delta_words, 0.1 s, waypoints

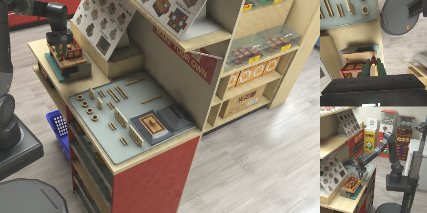R -344 1026 1353, 0 100 0, -86 0 -51, 18. Base. Camera 1179, 9 69 72, 99 -12 0

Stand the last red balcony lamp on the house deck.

R right 1 near 2 tipaway 0 close 18 B500500500
